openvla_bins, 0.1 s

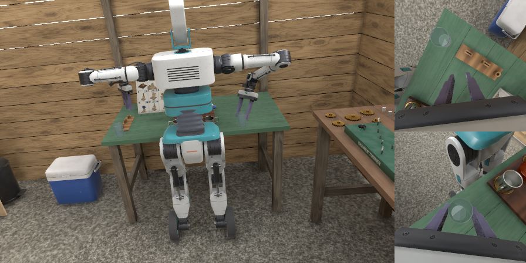R 292 -100 1953, -26 96 9, -70 -25 66, 63. L -471 -164 2059, 10 89 45, -63 -29 72, 35. Base. Camera 1619, -10 -89 -45

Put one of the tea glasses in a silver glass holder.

128 124 126 128 128 128 113 128 128 128 128 128 128 69 128 128 128
